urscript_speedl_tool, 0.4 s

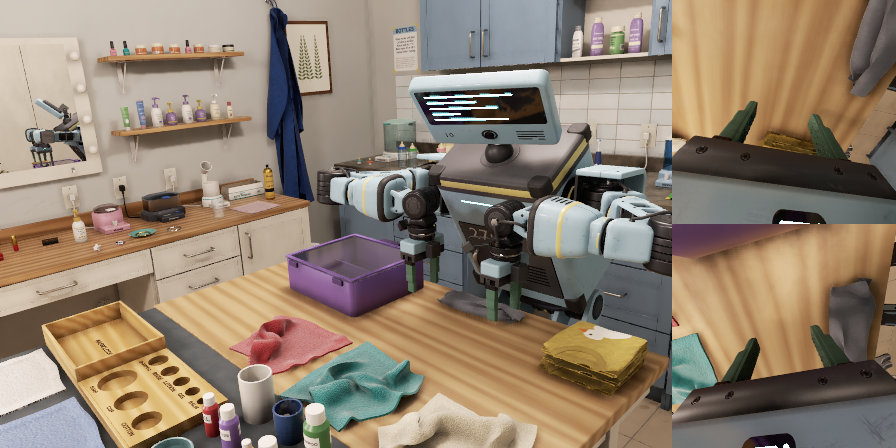R 185 520 1242, 0 100 0, 77 0 63, 72. L 334 523 1067, -1 100 -1, 78 1 63, 72. Base. Camera 619, -2 27 96, 100 7 0

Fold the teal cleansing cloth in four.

speedl(in_tool([-0.003, -0.195, -0.036, -0.01, 0.00, -0.02]), a=5) # right
rq_move(112) # right
speedl(in_tool([0.021, -0.202, -0.036, -0.01, 0.00, -0.01]), a=5) # left
rq_move(111) # left
set_base([0.001, 0.000, 0.000])
